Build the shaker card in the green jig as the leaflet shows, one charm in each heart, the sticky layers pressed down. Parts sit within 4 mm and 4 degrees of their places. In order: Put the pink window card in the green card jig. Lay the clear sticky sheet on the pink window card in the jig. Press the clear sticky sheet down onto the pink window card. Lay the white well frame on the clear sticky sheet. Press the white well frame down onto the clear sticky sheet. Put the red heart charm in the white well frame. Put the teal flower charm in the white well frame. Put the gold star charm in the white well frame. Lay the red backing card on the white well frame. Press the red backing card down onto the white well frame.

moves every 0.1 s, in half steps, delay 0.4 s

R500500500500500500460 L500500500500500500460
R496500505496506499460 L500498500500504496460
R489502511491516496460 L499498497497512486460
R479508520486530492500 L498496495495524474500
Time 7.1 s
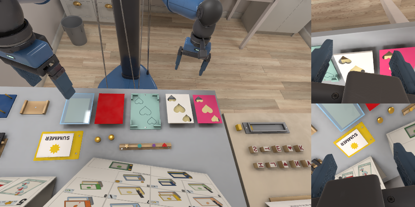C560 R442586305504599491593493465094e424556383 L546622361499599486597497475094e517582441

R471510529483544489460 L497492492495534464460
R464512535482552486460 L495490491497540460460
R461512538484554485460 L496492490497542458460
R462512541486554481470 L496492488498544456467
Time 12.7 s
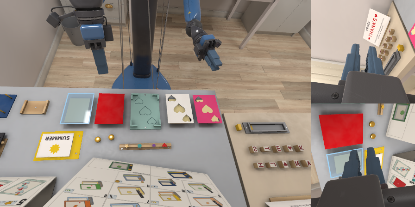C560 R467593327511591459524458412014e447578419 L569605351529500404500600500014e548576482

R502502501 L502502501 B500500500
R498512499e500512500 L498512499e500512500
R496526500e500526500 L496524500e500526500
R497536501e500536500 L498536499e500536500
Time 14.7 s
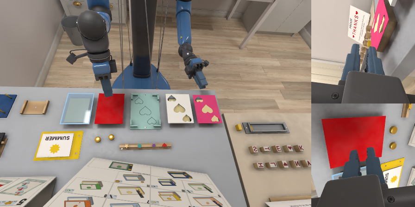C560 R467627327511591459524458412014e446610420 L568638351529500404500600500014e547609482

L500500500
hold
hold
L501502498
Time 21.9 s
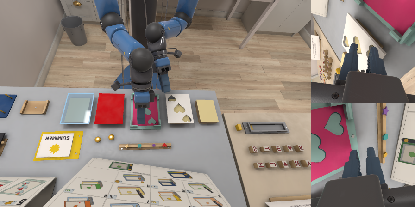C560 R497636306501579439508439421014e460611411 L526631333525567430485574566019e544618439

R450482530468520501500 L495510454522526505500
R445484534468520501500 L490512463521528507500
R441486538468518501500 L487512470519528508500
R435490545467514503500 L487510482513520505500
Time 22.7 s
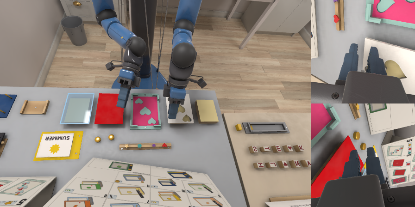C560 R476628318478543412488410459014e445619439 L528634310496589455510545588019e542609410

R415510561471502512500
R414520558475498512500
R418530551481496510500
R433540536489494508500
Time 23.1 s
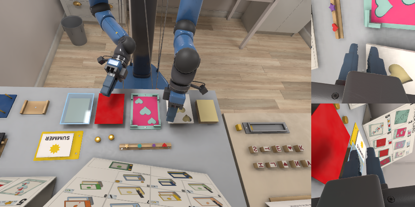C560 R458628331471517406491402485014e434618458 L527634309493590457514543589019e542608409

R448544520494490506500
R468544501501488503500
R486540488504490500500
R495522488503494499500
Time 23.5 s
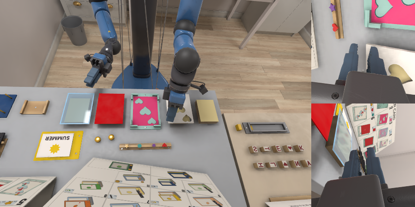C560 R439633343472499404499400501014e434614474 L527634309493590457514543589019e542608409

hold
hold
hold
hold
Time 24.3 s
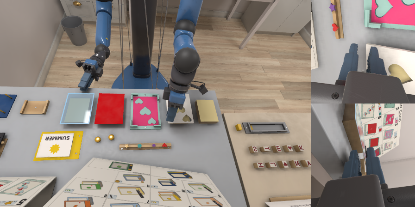C560 R433643342481500402500400500014e439614474 L527634309493590457514543589019e542608409

R501500482
hold
hold
R499498502500500500486
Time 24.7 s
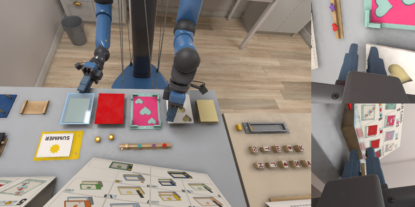C560 R434642336481500402500400500014e440616468 L527634309493590457514543589019e542608409

hold
hold
hold
hold
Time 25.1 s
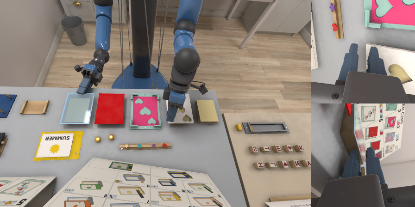C560 R434643334481500402500400500014e440616468 L527634309493590457514543589019e542608409

R502498501498500499500
R502496501
R502480501
R504460500
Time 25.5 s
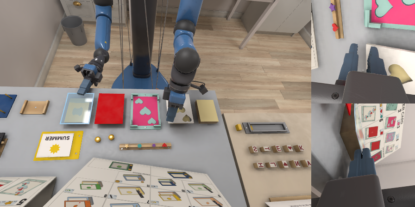C560 R434643334481500402500400500000e440616468 L527634309493590457514543589019e542608409

R525448504
R550448504
R575470504
R594492503
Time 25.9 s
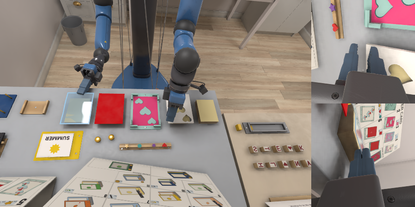C560 R434640334481500402499400500000e439616469 L527634309493590457514543589019e542608409

R603498503
R603498503
R603500503
R602500505
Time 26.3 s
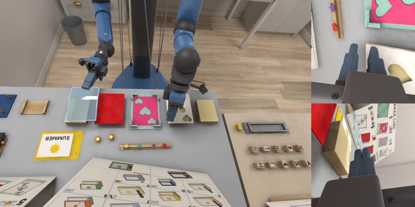C560 R447631336481500402499400500000e433616466 L527634309493590457514543589019e542608409

R604498506
R603498503
R601500502
R596500504
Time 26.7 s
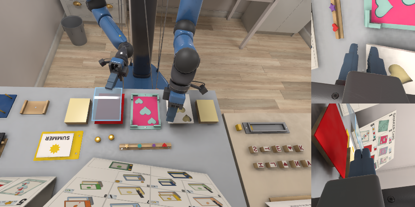C560 R470631336480500402499400500000e433618455 L527634309493590457514543589019e542608409

R573498503
R546498502
R522498501
R506500501
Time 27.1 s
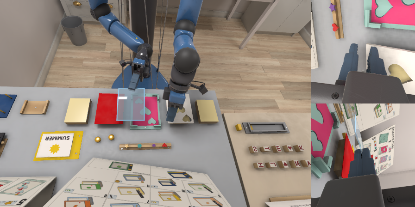C560 R493631338480500402499400500000e444619443 L527634309493590457514543589019e542608409

R500500500
hold
R500502500 L497500501
R500516500506500501500 L482502499
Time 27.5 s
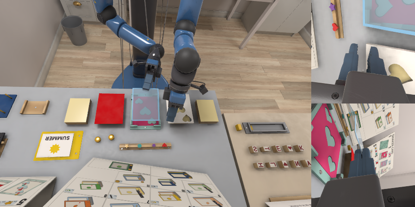C560 R502631338481500402499400500000e448619441 L527634309493590457514543589019e542608409

R499534497512500499500 L465504497
R499544497513500500500 L441506496
R498546499513498500500 L420508493503498499500
R498534499509498500500 L411512493
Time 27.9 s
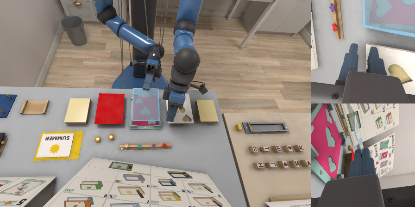C560 R502632338481500402499400500000e448619441 L526634309493590457514543589019e542608409

R498520499 L414518495
R500510500 L443534497
L476544498
L495540502
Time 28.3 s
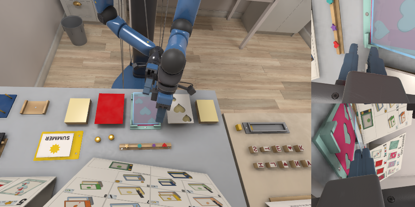C560 R502641338481510402500400490000e449619440 L511636308494591458514542590019e535606405

R502498501500500500512 L501528503
L502514501
hold
hold
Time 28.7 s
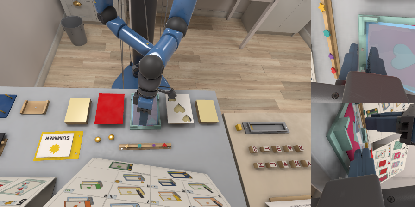C560 R502643338481510402500401489000e449619440 L501644307494591458514542590019e532605405

hold
hold
hold
hold
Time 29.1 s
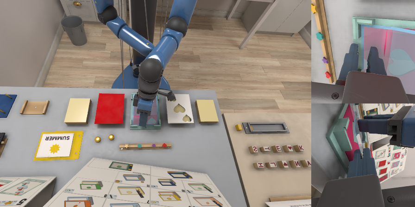C560 R502643338481510402500401490012e449619440 L501646307494591458513542590019e532605406

hold
hold
R499502497
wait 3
R500500504
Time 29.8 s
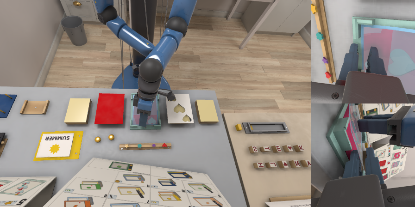C560 R502643338481510402500401490012e449619440 L501646307494591458513542590019e532605406

R500500513
R498500524
R494498533
R475494541
R456492544501502498500 L501504498
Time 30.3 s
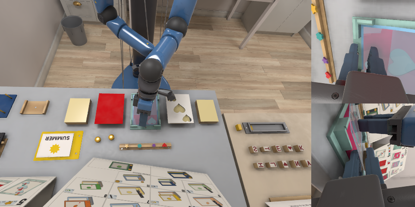C560 R502643339481510402500401490012e448619441 L501646307494591458513542590019e532605406

R446484528501506489500 L501486498
R441476509502512479500 L504468497
R439472499504516472500 L522464496491490500500
R442472498504518471500 L544472499480482499500
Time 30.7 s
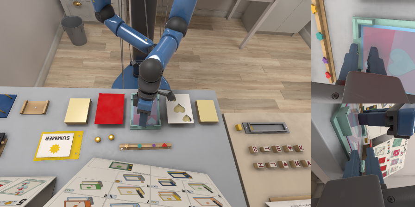C560 R498642347481511402500401489012e440619446 L501646307494591458513542590019e532605406

R446474496505518469500 L556474501476476498500
R449476493505518469500 L560472503476474498500
R456478490504520471500 L562474504474474497500
R461480484503520470500 L561476505474474497500
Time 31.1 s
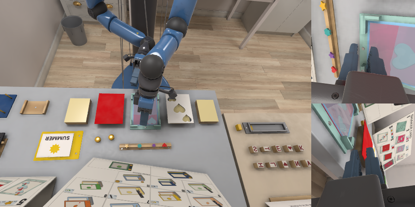C560 R485637349475517405482403487012e434619451 L504640307496589454509546588019e534607408

R466480479503518470500 L561478510475474496500
R471482478503518470530 L560478514475474496500
R478486474503518470500 L559478521474474497500
R484488471503516470500 L558478527472476496500
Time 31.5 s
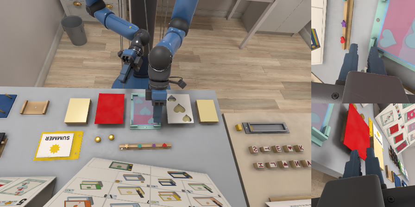C560 R474632347467528410457410488012e434619452 L518634308508578438494562578019e538612418

R488490467504514468500 L558480531473478495500
R495492463504514468500 L556482535472478494500
R503494461505514466500 L554484543470480493500
R510498456506512467500 L550486550470482493500
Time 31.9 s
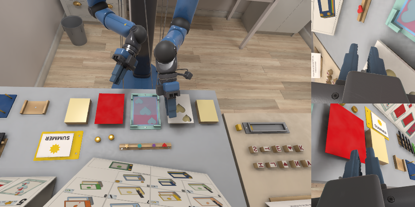C560 R468629341463539416436423493021e438619449 L531629311523564427481577562019e542616428

R518504453508510468500 L548490558469484490500
R527508451511508467500 L545494565468490487500
R535512451514504466500 L534502573466498486500
R543516450515504467500 L522508578467506485500
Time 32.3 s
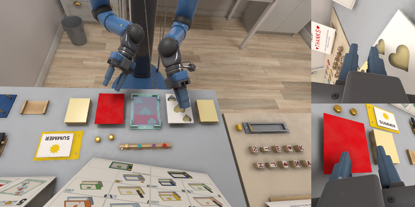C560 R468627333466551421418443499042e445619441 L543625320538546420477589540019e546619443

R551522452518502471500 L508516574473514483500
R555526457520502472500 L494526567477520483500
R558532463524500472500 L480536555483526486500
R560536469527498476500 L466542538488532489500
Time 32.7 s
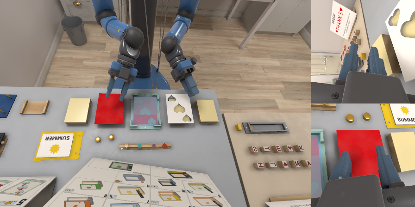C560 R474630322476565428406465499042e451617427 L552625336545521413484598515019e554618464

R559536475527500478500 L455548517492534494500
R557536483527500480500 L450550500497534496500
R543528491522500485500 L456542490501526498500
R527518496516498491500 L466530486501518498500
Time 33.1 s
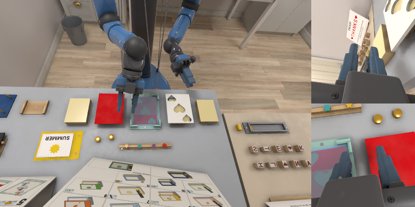C560 R487636312491580441401486496042e458612413 L549631349530502405497600502019e560614479

R512508499 L482514491
hold
R501500503 L498498499
hold
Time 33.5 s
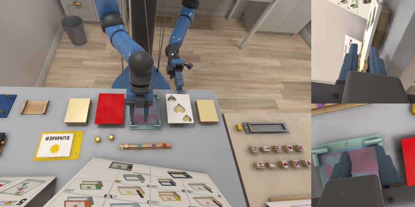C560 R498643309502590457400499495042e462607404 L539641349509500400500600500019e558614478

hold
hold
hold
L502498501
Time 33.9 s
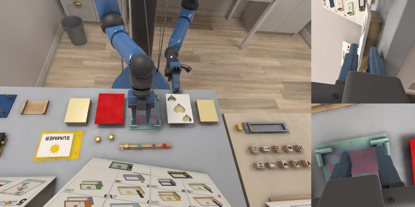C560 R499644309503591458400500494042e462606404 L537642348506500400500600500019e558615478

hold
L500498500
hold
hold
R499508502 L500500484499502502500
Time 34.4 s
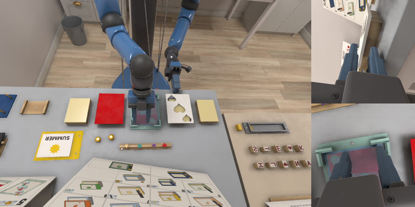C560 R499644309503591458400500494042e462606404 L538642348506500400500600500019e558615478

R499518502503502499500 L501500469
R500520500 L501500464499502502500
R499516497 L501500469
R498514499 L501502482
R500512500 L502500492500500500481
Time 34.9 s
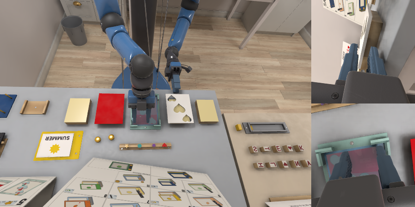C560 R499645309503591458400500494042e462607404 L538642346506500400500600500019e556616475

R500500500
R504488505
R535486514
R562494524
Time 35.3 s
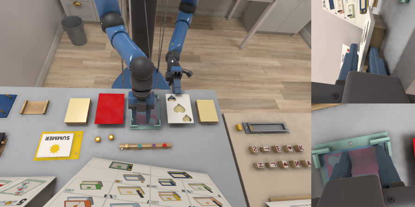C560 R499646309502591459400500495042e462606404 L538642341505499400499600499019e554617472

R544504519 L499498502500500500500
R515510506
R501514498
R499514497
